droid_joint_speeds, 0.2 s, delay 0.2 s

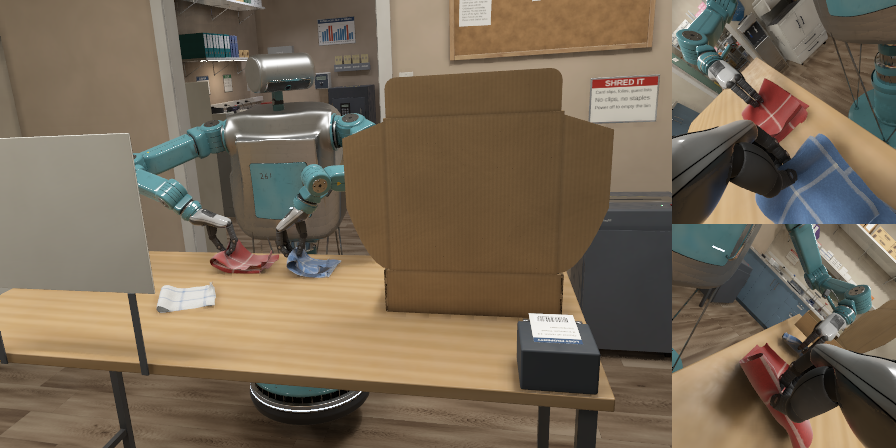R joints 82 45 -88 103 109 -47 -50, 445 -75 46, -1 17 -99, -6 98 17, 0, tips 17 41 123, 21 57 125, 5 56 124. L joints 75 45 -73 105 90 -70 -36, 457 144 46, 0 15 -99, 0 99 15, 0, tips 17 -43 123, 21 -58 125, 4 -58 125. Torso joints 256. Base. Camera 1877 622 536, -93 -24 -27, -23 97 -7

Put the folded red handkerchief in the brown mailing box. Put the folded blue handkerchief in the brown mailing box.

[0.14, -0.06, -0.04, 0.06, -0.11, -0.05, 0.24, 1.00, 0.000, 0.000, 0.000, 0.000, 0.000, 0.000, 0.000, 0.000, 0.000, 0.00, 0.09, 0.08, 0.05, 0.12, 0.00, -0.07, 1.00, 0.000, 0.000, 0.000, 0.000, 0.000, 0.000, 0.000, 0.000, 0.000, 0.000, 0.000, 0.000, 0.00]
